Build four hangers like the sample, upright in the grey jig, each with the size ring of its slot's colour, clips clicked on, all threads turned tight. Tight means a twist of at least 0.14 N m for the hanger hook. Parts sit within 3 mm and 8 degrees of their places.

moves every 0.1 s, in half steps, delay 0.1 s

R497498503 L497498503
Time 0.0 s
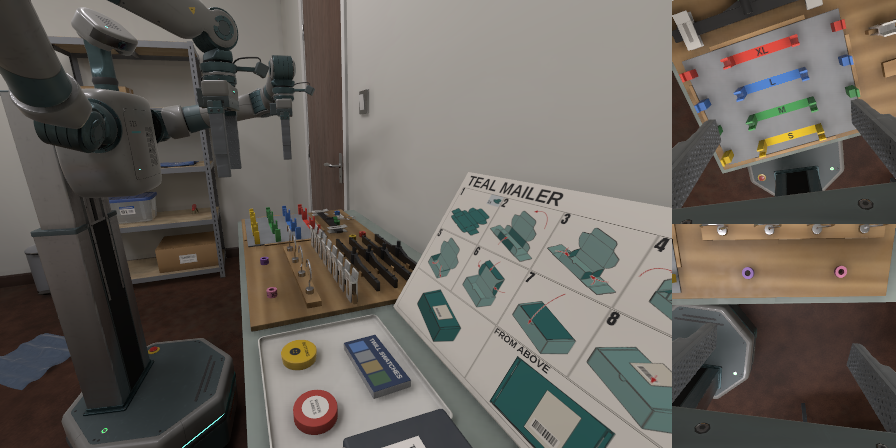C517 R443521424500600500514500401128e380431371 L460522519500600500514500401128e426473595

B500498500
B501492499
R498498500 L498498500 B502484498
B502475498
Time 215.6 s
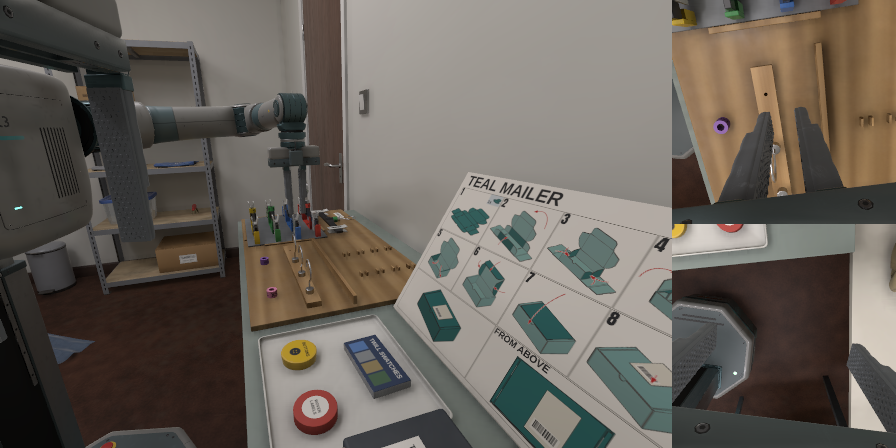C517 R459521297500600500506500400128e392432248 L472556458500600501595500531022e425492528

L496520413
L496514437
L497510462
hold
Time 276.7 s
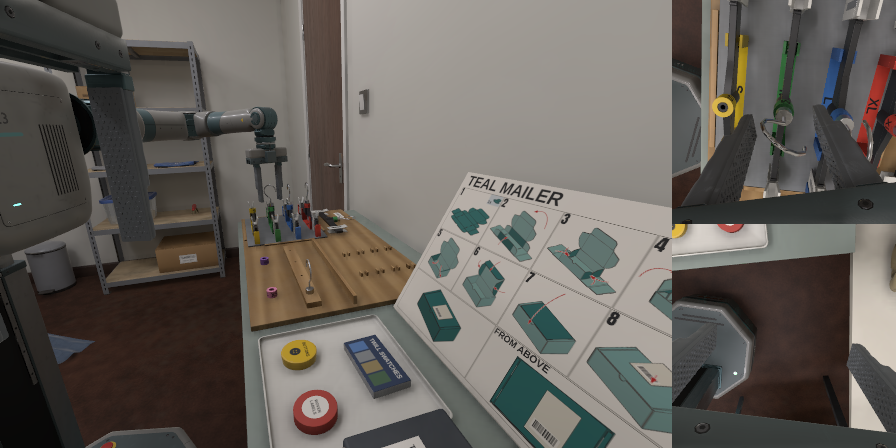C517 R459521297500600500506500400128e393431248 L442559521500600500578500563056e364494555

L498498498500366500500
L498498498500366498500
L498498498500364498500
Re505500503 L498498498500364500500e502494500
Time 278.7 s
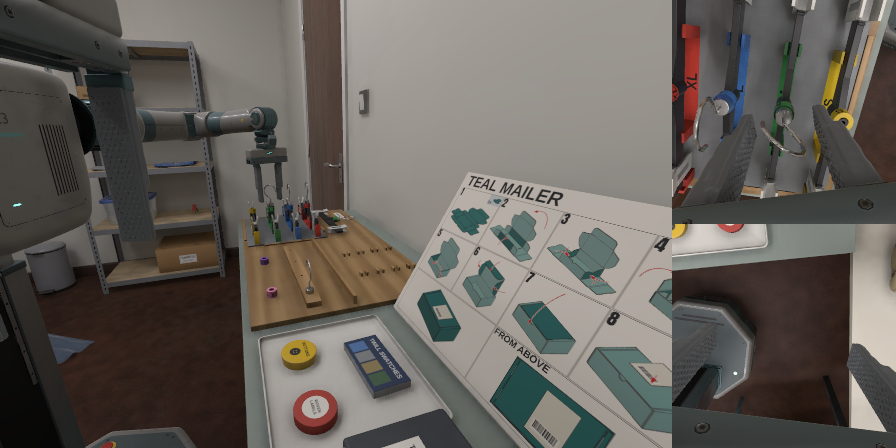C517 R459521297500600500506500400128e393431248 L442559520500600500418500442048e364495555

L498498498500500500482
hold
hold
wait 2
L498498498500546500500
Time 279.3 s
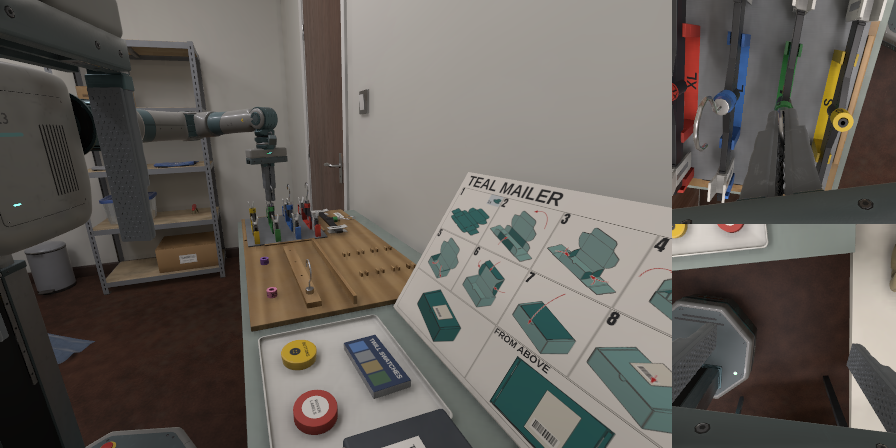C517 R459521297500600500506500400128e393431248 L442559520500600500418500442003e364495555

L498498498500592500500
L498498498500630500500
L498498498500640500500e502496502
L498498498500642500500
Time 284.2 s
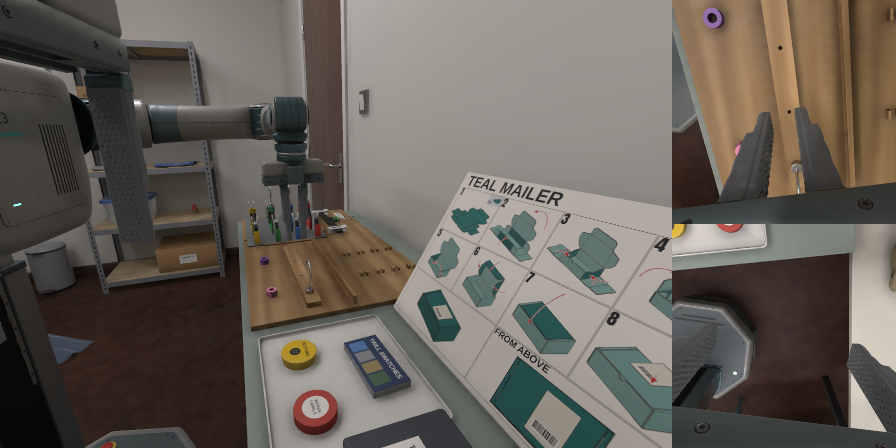C517 R459521296500600500506500400128e393430248 L477560421499600500595501531022e447494500

L533498400
L525498422
L518498445
L510498465
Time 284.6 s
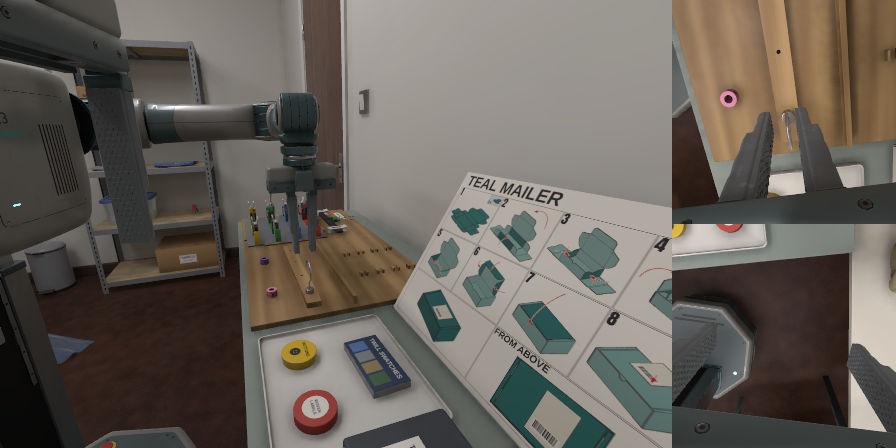C517 R459521296500600500506500400128e392430248 L483560403499600501595500530022e455494483

hold
hold
hold
hold
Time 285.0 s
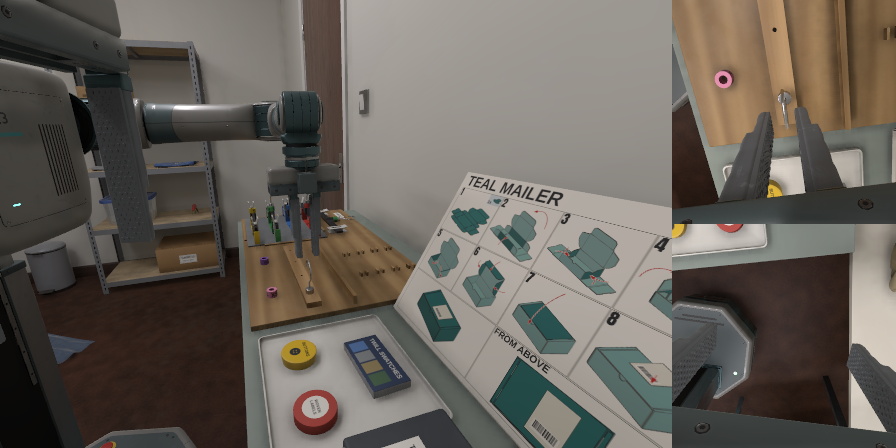C517 R459521296500600500506500400128e392430249 L485560399500600500595500530022e456494479

hold
hold
L499500504
L499500506
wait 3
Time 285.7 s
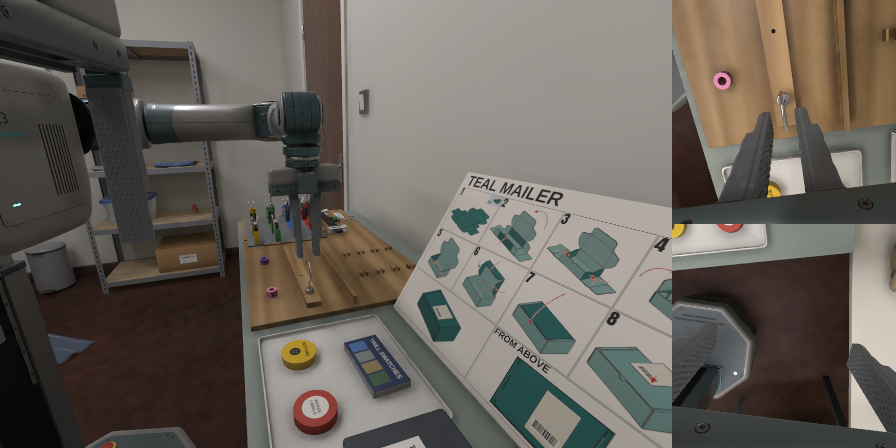C517 R459521296500600500506500400128e392431248 L485561399500600500595500530022e456494479

hold
L498516500
L498536500
L497558503
L498564502
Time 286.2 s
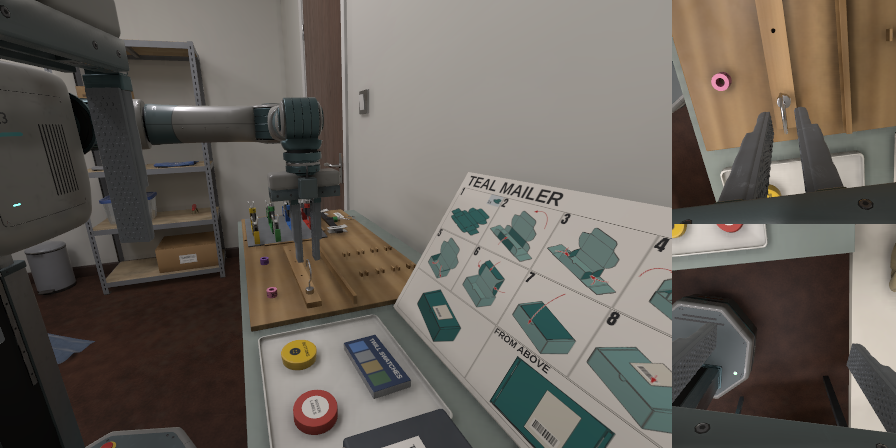C517 R459521296500600500506500400128e392431248 L485564399500600500595500530022e456496479

L497562503
L498552502
L496538501
L498524502
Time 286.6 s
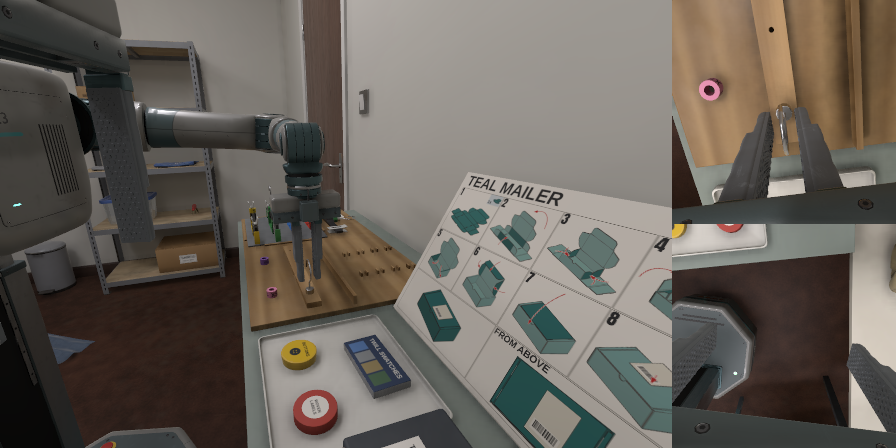C517 R459521296500600500506500400128e392431248 L485574399500600500595500530022e456502479

L498512500
L498506502
hold
hold
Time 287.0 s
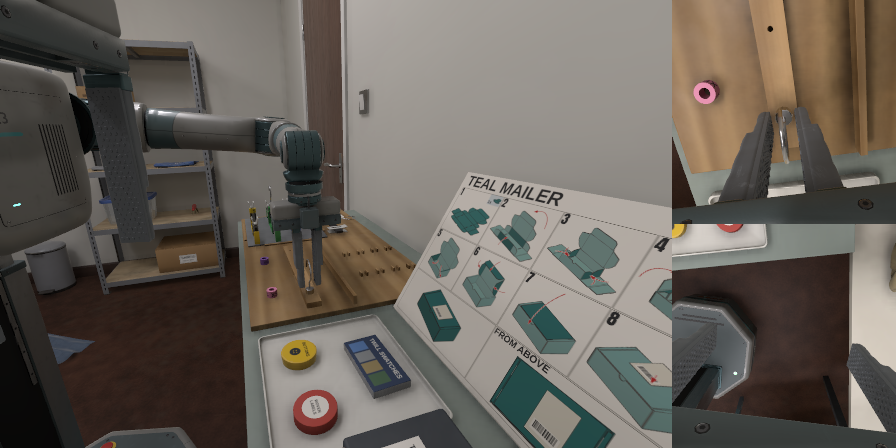C517 R459521296500600500506500400128e392431248 L485577399500600500595500530022e456504479

L498498500500500500478
hold
hold
hold
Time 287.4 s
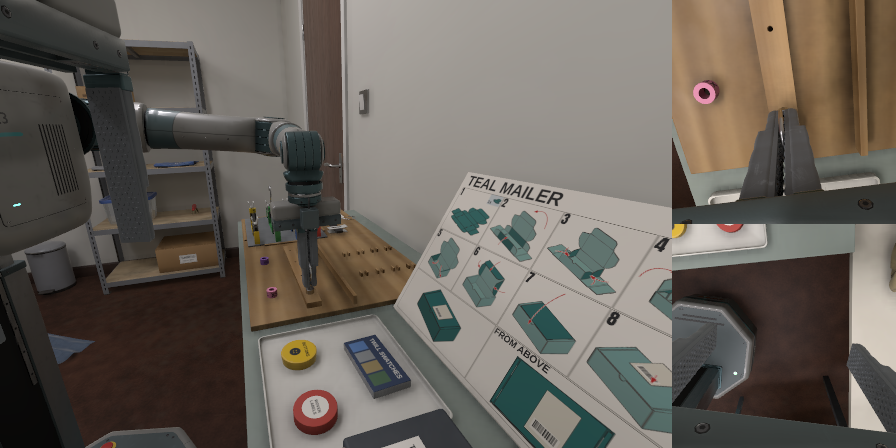C517 R459521296500600500506500400128e392431248 L485577399500600500595500530003e456504479

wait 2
L497478503
L495456507
L486432528
L473424553
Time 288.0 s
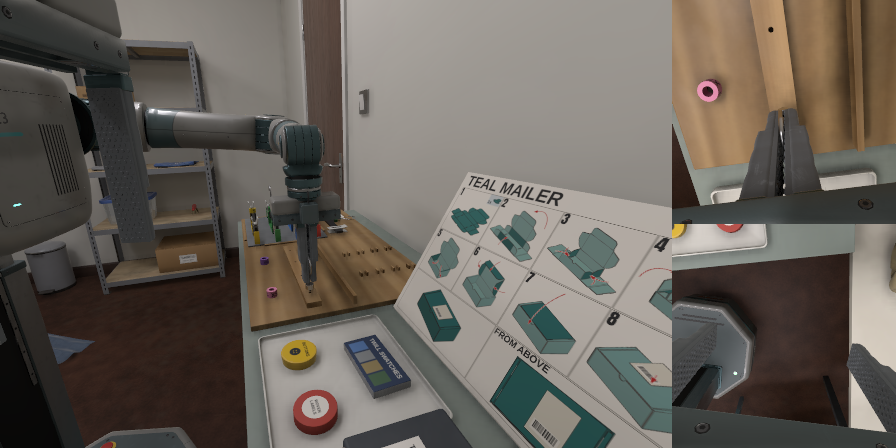C517 R459521296500600500506500400128e392431248 L485573399500600500595500530003e456502479

L456436586
L443456609
L438474625
Re507500505 L435480628e436486621
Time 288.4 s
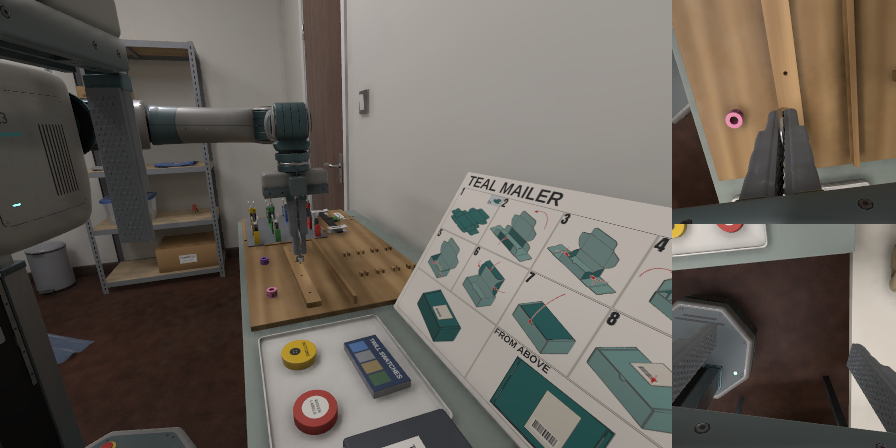C517 R459521296500600500506500400128e392431248 L478563413501600500595499530003e452497491

L435484628e429486619
L435484628
L435484630
L435484630
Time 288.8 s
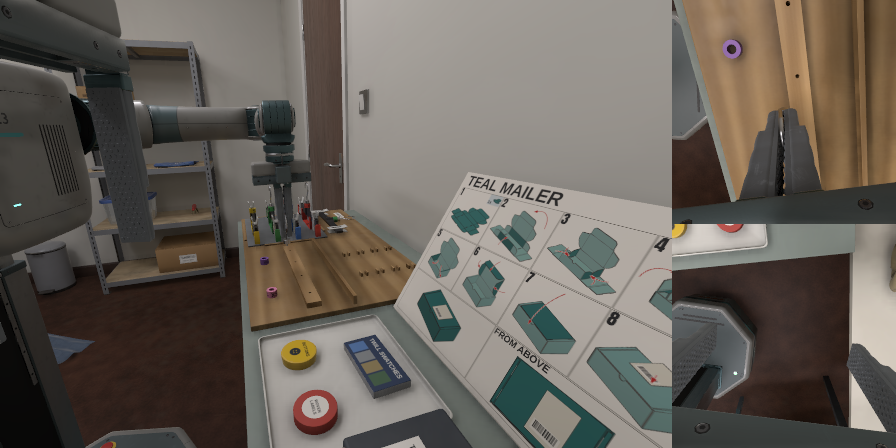C517 R459521296500600500506500400128e392431248 L468561434501600500595499530003e440494512

L433486630
L433486630
L435484630
L435484628e371490591
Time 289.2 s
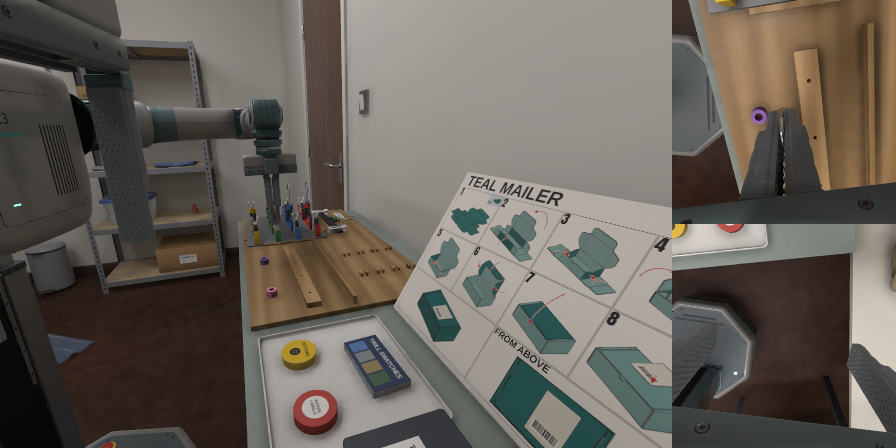C517 R459521297500600500506500400128e392431248 L457558456500600500595500530003e422494531

L435484628
L434484626
L435484628
L435484628
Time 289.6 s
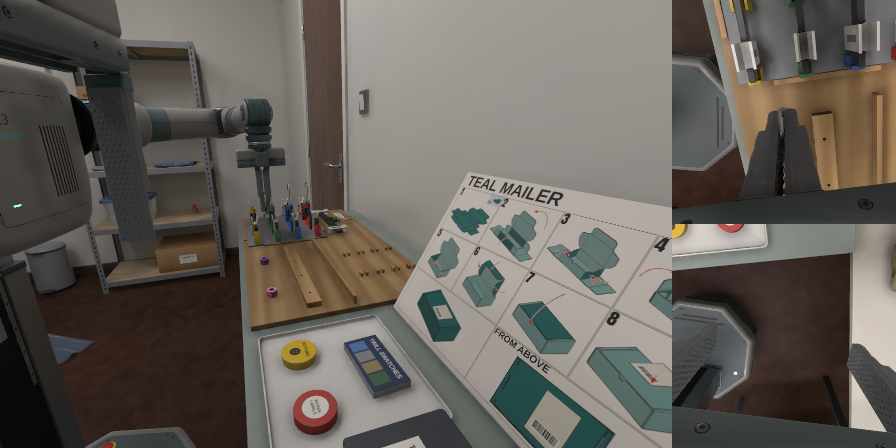C517 R459521297500600500506500400128e392431249 L446556477500600500595500530003e400493545

L435484628
L435484628
L438484623
L439486619
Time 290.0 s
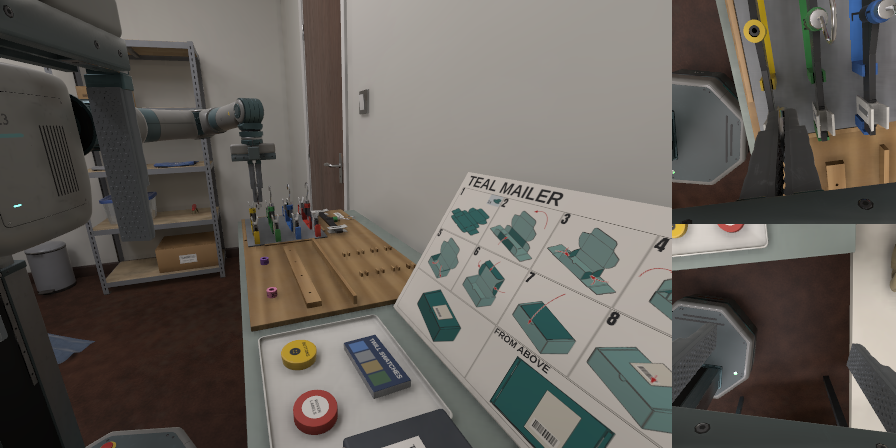C517 R459521297500600500506500400128e392431249 L436554499500600500595500530003e375493554

L446492607
L455498590
L466504565
L477510542
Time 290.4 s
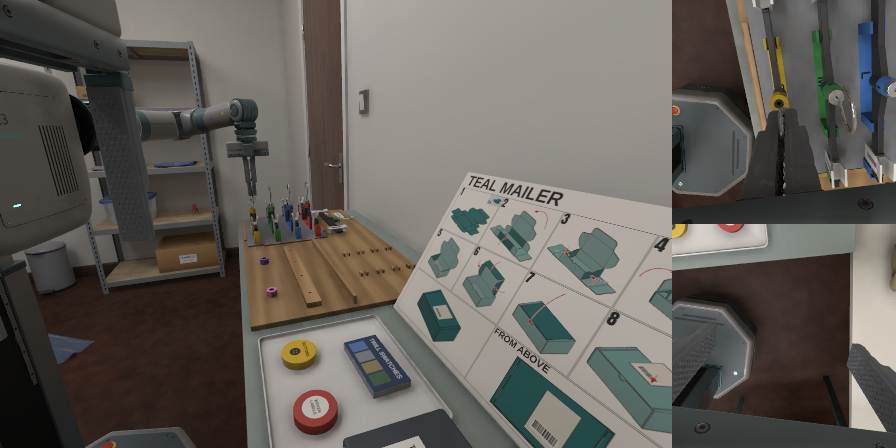C517 R459521297500600500506500400128e393431249 L427553516500600500595500530003e354494556

L486508522
hold
hold
hold
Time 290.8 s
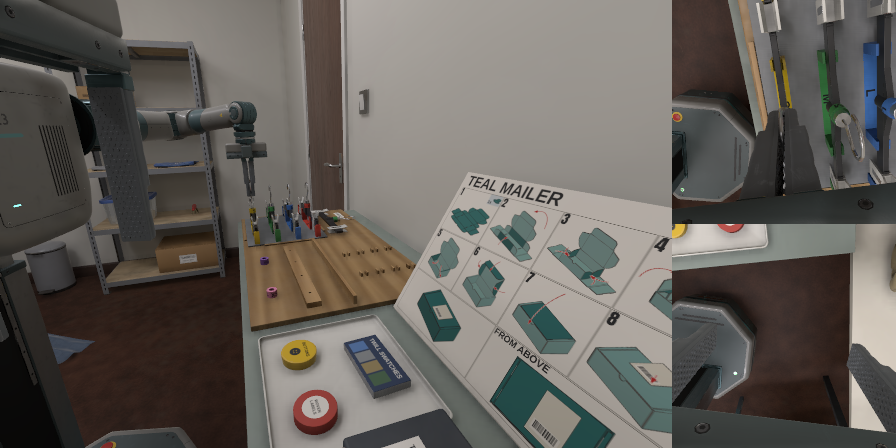C517 R459521297500600500506500400128e393431249 L425554521500600500595500530003e348494556

hold
hold
hold
L499498496
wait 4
L501500485
